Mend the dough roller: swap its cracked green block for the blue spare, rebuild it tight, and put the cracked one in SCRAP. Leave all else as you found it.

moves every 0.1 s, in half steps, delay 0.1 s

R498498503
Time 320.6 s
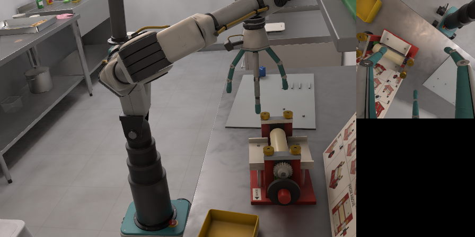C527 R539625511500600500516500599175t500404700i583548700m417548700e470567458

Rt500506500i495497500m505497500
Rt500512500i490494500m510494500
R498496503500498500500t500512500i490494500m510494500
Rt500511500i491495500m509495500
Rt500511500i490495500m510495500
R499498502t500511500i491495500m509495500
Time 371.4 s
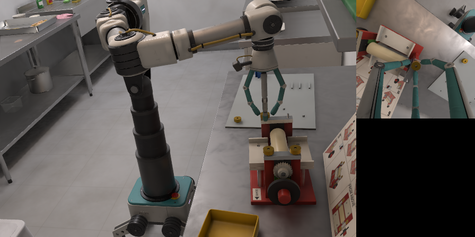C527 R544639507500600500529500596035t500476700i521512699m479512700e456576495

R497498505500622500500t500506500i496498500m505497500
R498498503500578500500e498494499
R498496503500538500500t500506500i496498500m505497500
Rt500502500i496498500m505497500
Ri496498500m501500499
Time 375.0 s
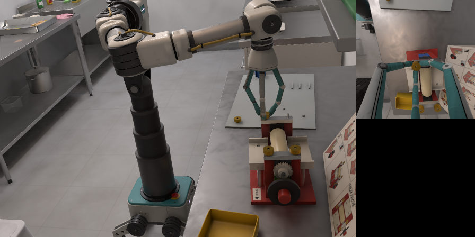C527 R543639507500600500584500445021t500484699i515509699m485508700e456576495

R499496504500450500500t500499500i500501500m499500500
R499496504500524500500i501501500m499501500
R499496504500584500500t500499500i502501500m499502500
R499496504500622500500t500498500i502501500m499502500e498494499
R499496504498638499500t500495500i504502500m496503500
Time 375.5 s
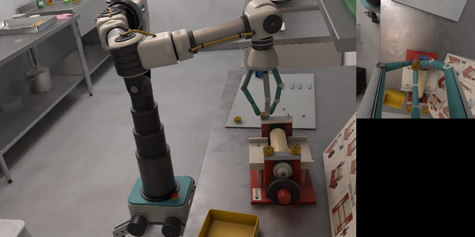C527 R544639507500600500580500441026t500482700i517511699m483510700e456576495

R499496504498642499500i503501500
R499498504498644499500
R501498503500644500500t500499500
R501498503500644500500
R499496502500644500500i501500500m501500499
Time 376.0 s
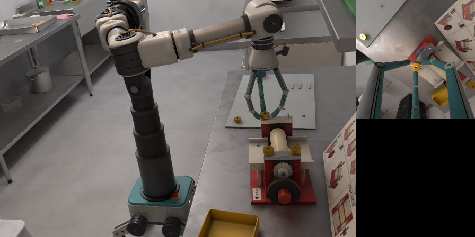C527 R544639508500600500480500402035t500476700i520512699m479512700e457576495

R499496502498646499500
R499496502498646499500e498496499
R499498502498644499500
R499498502500644500500
R499498502500644500500
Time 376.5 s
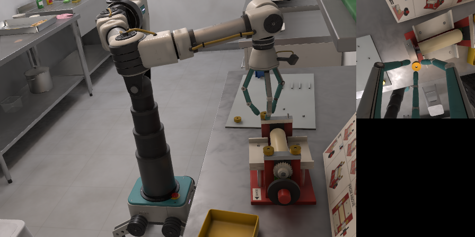C527 R544639507500600500409500458035t500476700i521512699m480512699e457575495

R497498501500644500500
R497496501498644499500
R497496501498644499500e498496499
R497496501500644500500
R499496502500644500500
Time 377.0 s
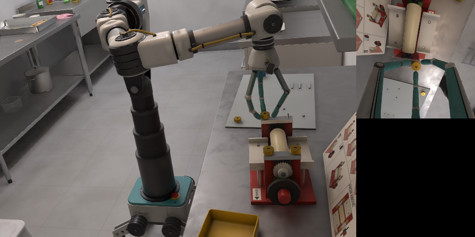C527 R544639507500600500425500566035t500476700i521512699m480512699e456575495

R497498501500646500500
R496498502500646500500
R496498502500644500500
R496496502500644500500
R498496503500644500500e498494499
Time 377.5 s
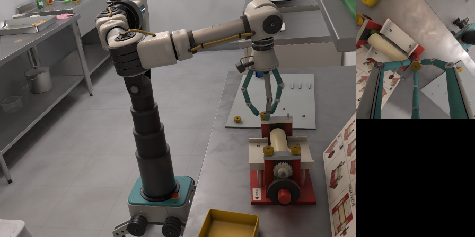C527 R544639507500600500509500600035t500476700i521512699m480512699e456576495

R498496503500644500500
R497496505500638500500t500503500i498499500m501499500
R497498505500600500500t500505500i496497500m503498500
R498498503500558500500t500505500
Rt500505500i496498500m503498500
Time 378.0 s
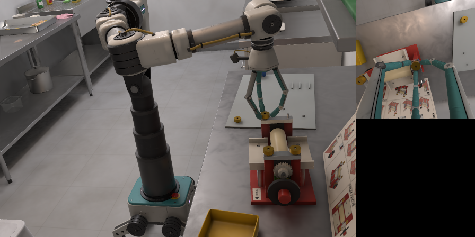C527 R544639507500600500585500553029t500480700i518510699m482511699e456575495

Rt500505500i496498500m503498500
Rt500501500i499500500m503498500
Rt500502499i498499499m501499500
Rt500508497i490494496m508495497
Rt500515495i483490494m515491494
R498498503500476500500t500516495i481489493m517490493
R499496502500430500500
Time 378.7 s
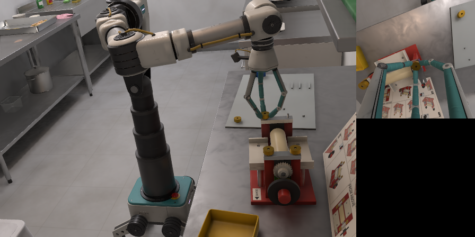C527 R544639507500600500586500551021t500484699i515509699m485508699e456575495

R501496503500390500500t500515495i482488493m518491494
R501496503500366500500
R501496503498358499500i481487492m519492493
R501496503498356499500t500515495i481487492
R501496503500356500500t500516495i480486492m519491493e500496500
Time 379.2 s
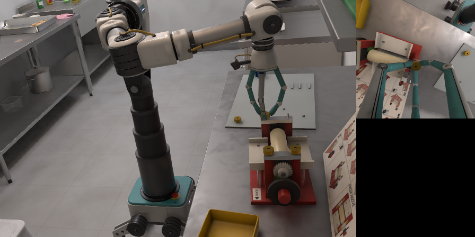C527 R544639507500600500514500599021t500485699i515510699m485509699e456576495

R501496503500356500500m520490492
R499496504500356500500
R499496504500356500500
R499496504500356500500
R499496504500354500500
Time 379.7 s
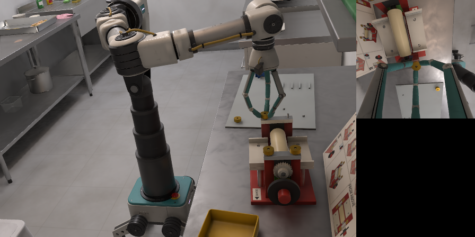C527 R544639507500600500429500570021t500485699i516510699m485509699e456576495

R499496504500354500500
R498496503500354500500e498496499
R498496503500356500500
R498496503500356500500
R498496503501356498500i480485491m521491492
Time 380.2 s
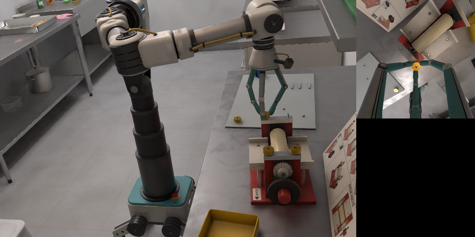C527 R544639507499600500404499473021t500485699i515510699m485509699e457575495

R498496503501356498500
R498496503500356500500
R498496503500356500500
R499496502500356500500e498494499
R499496502500354500500
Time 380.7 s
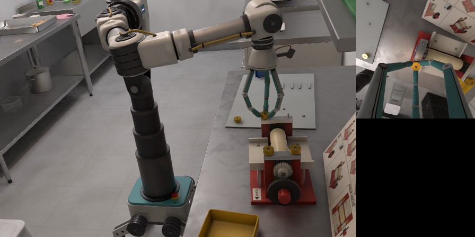C527 R544639508500600500485500401021t500485699i515510699m485509699e456576495

R499496502500354500500
R499496502500354500500
R499496502500356500500
R499496502500356500500m521492492
R499496502500380500500t500508497i490492496m511496496
